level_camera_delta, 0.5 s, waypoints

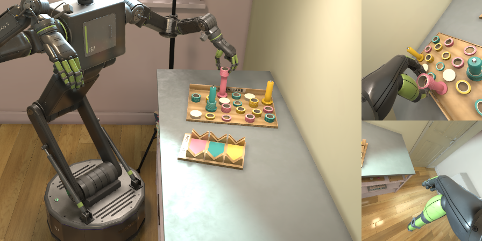R -308 668 1200, 0 100 0, 75 0 -66, 96, tips 15 -12 123, 21 106 124, 4 106 125, -13 107 122, -28 104 102. L 251 928 1811, 1 100 0, -93 1 36, 35, tips 15 -22 124, 24 -71 125, 6 -73 125, -10 -42 56, -22 -42 51. Base. Camera 1081, 3 56 83, 100 -5 0

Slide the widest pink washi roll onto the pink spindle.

R500500500 L501551500500500500485t501488498i499505499m500506498r500500500l500500500
